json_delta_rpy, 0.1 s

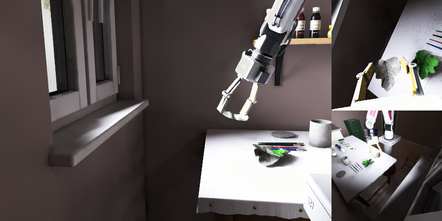R 273 -509 186, 41 -18 -89, -77 -60 -23, 89. Camera 330 545 385, 16 -97 -19, -99 -16 -2

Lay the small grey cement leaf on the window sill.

{"arm": {"position": {"x": 18.9, "y": 12.2, "z": 4.7}, "rotation": {"roll": -0.5, "pitch": 0.1, "yaw": 2.4}, "grip": 0.53}}
